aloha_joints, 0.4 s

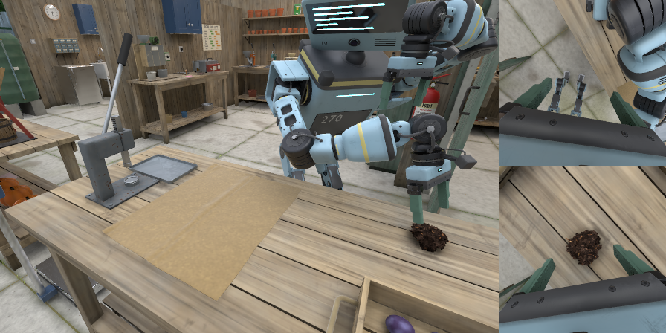R joints 96 16 -56 84 49 -96 37, 634 -82 88, 33 9 -94, 25 -97 0, 110. L joints 151 4 -89 84 121 -96 81, 429 -48 311, 0 0 -100, 0 -100 0, 110. Torso joints 366. Camera 994 -653 464, -86 24 -45, 27 96 -1
[2.638, 0.078, -1.557, 1.460, 2.106, -1.680, 1.417, 1.00, 1.677, 0.287, -0.971, 1.465, 0.863, -1.683, 0.650, 1.00, 0.366]

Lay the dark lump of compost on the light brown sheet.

[2.638, 0.078, -1.557, 1.460, 2.106, -1.680, 1.417, 1.00, 1.631, 0.269, -0.993, 1.388, 0.820, -1.595, 0.614, 1.00, 0.366]
